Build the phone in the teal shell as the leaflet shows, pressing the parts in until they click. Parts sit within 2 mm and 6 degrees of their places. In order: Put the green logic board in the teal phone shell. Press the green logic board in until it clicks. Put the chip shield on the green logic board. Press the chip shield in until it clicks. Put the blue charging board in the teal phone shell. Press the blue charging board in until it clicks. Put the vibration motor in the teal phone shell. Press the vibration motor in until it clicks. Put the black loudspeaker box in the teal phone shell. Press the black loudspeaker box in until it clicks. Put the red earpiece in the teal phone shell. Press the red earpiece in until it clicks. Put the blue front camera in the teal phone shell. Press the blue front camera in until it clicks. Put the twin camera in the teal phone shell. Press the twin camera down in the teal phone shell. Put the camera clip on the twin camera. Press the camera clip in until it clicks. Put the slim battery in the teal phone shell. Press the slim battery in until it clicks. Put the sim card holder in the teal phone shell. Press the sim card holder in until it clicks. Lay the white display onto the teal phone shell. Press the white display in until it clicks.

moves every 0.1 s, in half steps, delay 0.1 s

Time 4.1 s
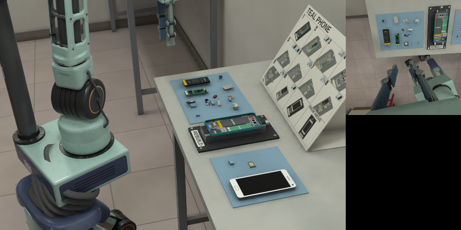C532 R488657604499600499539500408040e433570537

R590564487500512497500
R585572489500512497500
R577580488501510499500
R567586489501510499500
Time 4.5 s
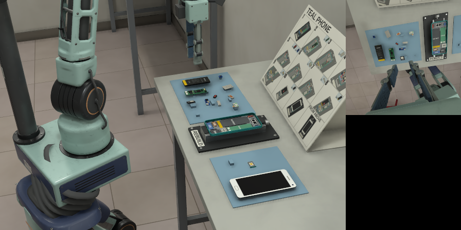C532 R509674601499600500530500405040e444574551

R551592493500512497500
R534588498500510497500
R517564501501508499500
R506540500501506499500
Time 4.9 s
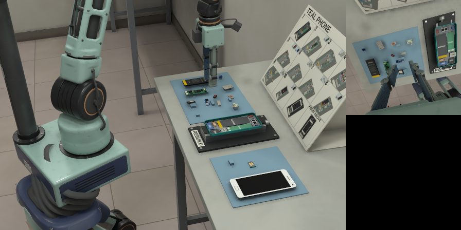C532 R517692600499600500523500403040e452578560

R500520500
hold
hold
hold
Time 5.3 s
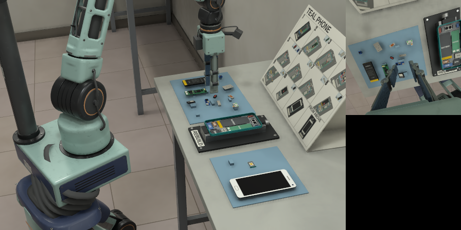C532 R517695599500600500522500402040e453579561

hold
R493490512500500500494
R481482529
R464496553
R454520568500502500500e485510533
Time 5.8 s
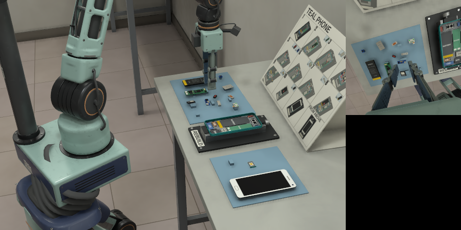C532 R515692604500600500522500402034e451579562

R457544568
R464554555500502500500
R479546533
R490532512
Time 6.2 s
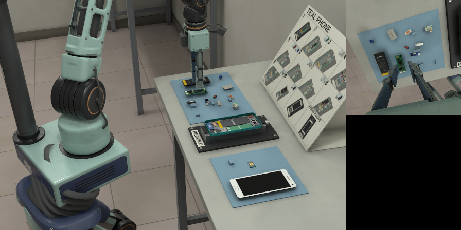C532 R507700616500600499520499402034e450582570

R499516501
R500504500
hold
hold
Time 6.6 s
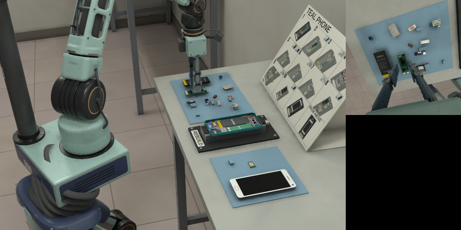C532 R505705618500600500520500402034e451583572

hold
R501506499
R501512499
R500514500
R500512500
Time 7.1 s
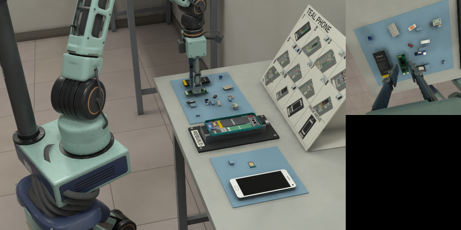C532 R505706618500600500520500402034e452584573

R500510500
R500506500
hold
hold
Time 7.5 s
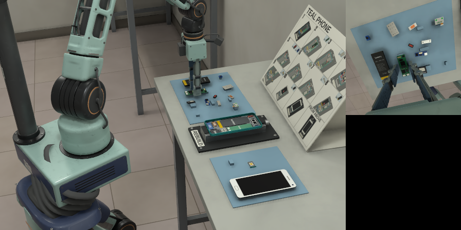C532 R505708618500600500520500402034e452584573

hold
R500500500500500500488
hold
hold
hold
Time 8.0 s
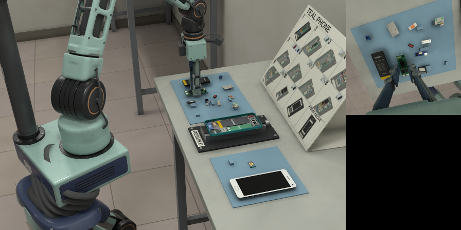C532 R505708618500600500520500402025e452584573

hold
R500500500500500500496
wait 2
R503482494
R508462482
R521454453
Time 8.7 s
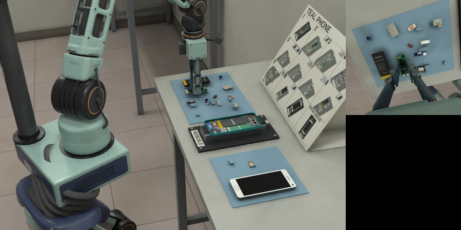C532 R506704616500600500520500402025e451582571

R535460426
R543468411
R543478408
R544486404
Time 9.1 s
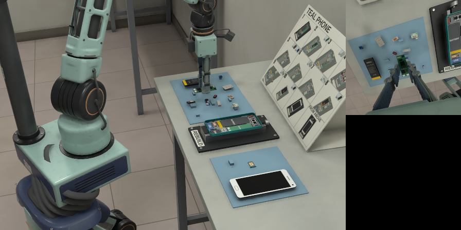C532 R513697601500600500520500402025e451579563

R544492404499498499500
R544496404
R544498404
R544500404
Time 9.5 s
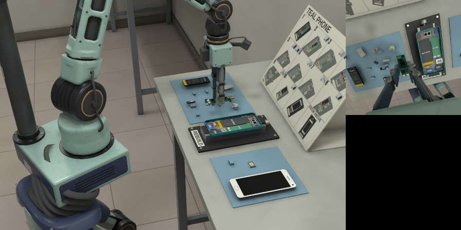C532 R524695577500600501521501402025e454577554

R544504407
R544508409
R538510418499498499500
R526510443
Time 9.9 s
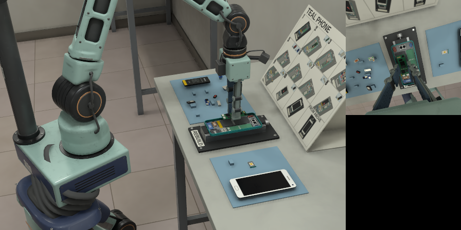C532 R532697559500600501521501402025e458578551

R514512468
R506508486
R502502496499500501500
hold
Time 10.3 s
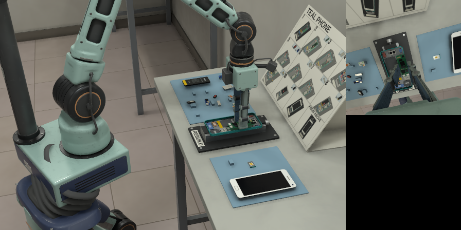C532 R535698553500600500522500402025e462579550

hold
hold
R497502506500502500500
R495502510
R496504507500502500500
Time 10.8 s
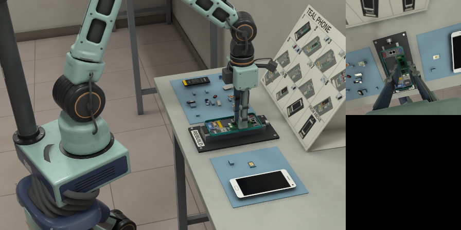C532 R535699553500600500522500402025e462579550

R499504501
R500506500
R500506500
hold
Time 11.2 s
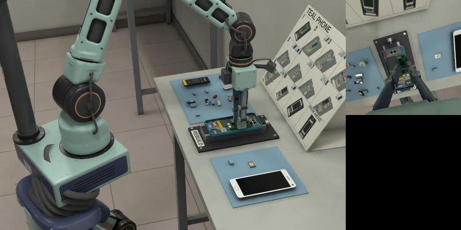C532 R534700554500600500521500402025e462579550

hold
hold
R500500500500500500510
R500500500500500500506
hold
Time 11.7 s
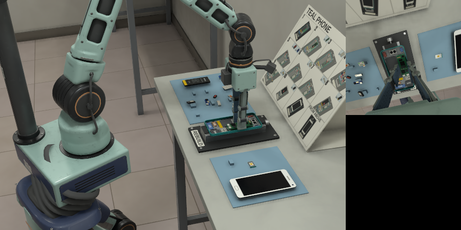C532 R534700554500600500521500402027e462579550

hold
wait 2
R500498500
R500494500500500500469
R501498501
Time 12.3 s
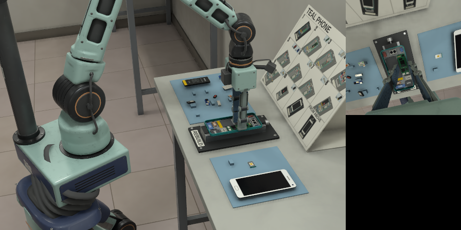C532 R534700554500600500521500402031e462579550

R501504501
R500506500
R500506500
R500508500
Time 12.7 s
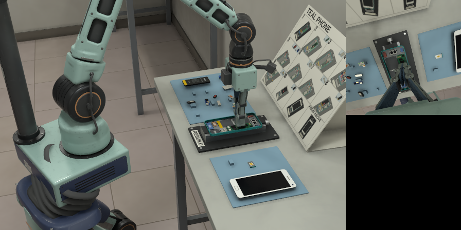C532 R534700554500600500521500402000e463579551

R500514500
R500514500
R500512500
R500514500
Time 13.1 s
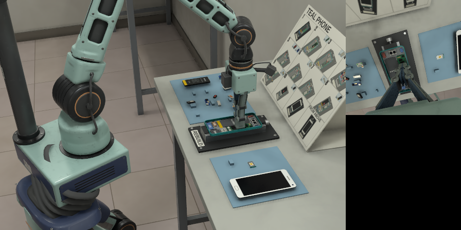C532 R534702554500600500521500402000e464580551

R500518500
R500522500500500500500
R500526500
R500528500
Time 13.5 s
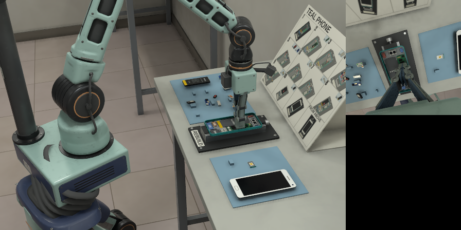C532 R534702554500600500521500402000e464580551

hold
hold
R500504500
R500480506500502500536
R499442528500512500500
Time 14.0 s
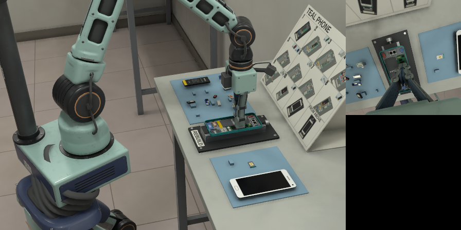C532 R534702554500600500521500402000e464580551

R497418555500524500500
R497436585500540500500
R496464607501554501500e486504541
R496486616501560501500
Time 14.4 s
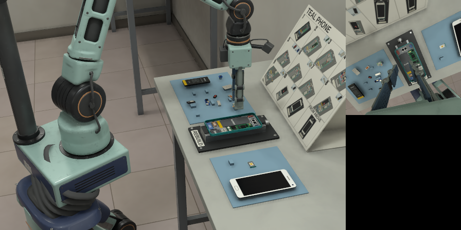C532 R534688568500600500497500400042e457578552

R496500619501562501500
R496512616501562499500
R496520616501560499500
R496528616503560500500
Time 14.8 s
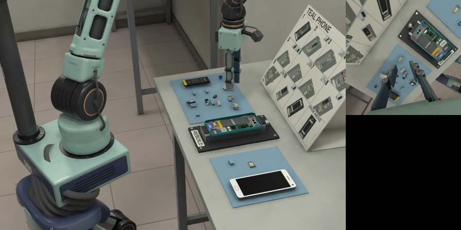C532 R533689594500600499453500412042e458582565

R498534612503560500500
R497540602503560500500
R496544589503558500500
R499540558501546499500
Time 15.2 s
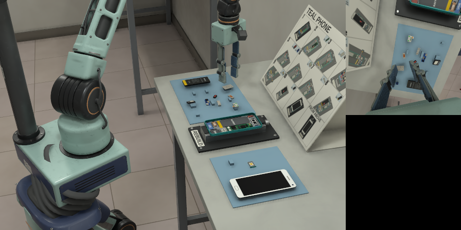C532 R533697618500600500419500442042e460591580

R501530527501528499500
R500514508503514500500
R500504500
hold
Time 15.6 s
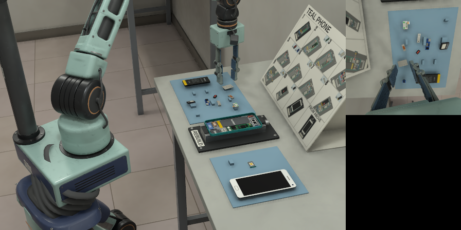C532 R533702623500600500409500459042e461597587

hold
hold
R503516500
R506530500
R504530502
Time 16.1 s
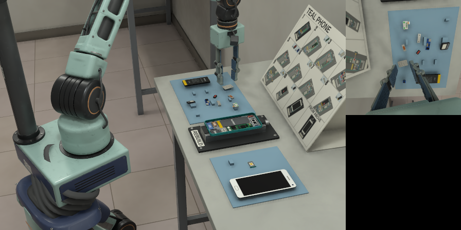C532 R533704623500600500409500458042e462598588

R501518501
R500510500
hold
R500502500
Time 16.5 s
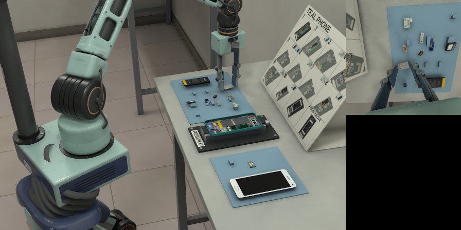C532 R533708623500600500409500458042e462599588

hold
hold
R500500500500500500488
hold
hold
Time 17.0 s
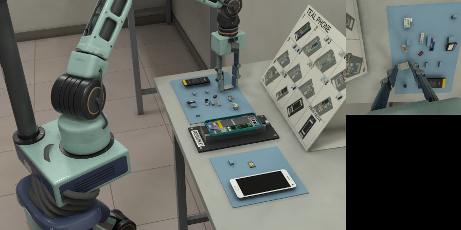C532 R533708623500600500409500458038e462599588

hold
hold
R500500500500500500496
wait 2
R500480492500502500500
R501460475500504500500
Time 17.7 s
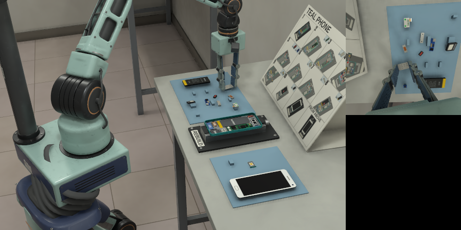C532 R533708623500600500409500459033e462598588

R502450438500506500500
R506456404500508500500
R508468386500510500500
R508480383499510501500e492468456
